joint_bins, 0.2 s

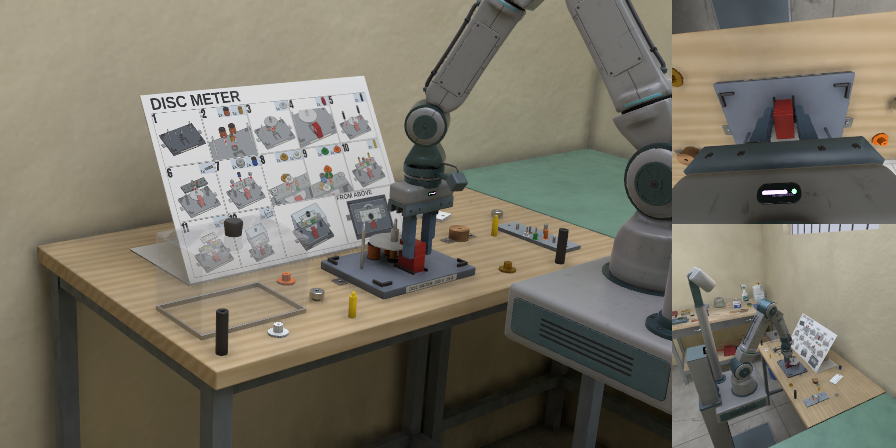R joints -9 29 16 126 -18 28 -141, 430 155 57, 1 -1 -100, 0 100 -1, 31. Torso joints 557. Base. Camera -737 1322 631, 73 -61 -31, -63 -78 5

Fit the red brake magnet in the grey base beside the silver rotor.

128 128 128 128 128 128 128 95 128 128 128 128
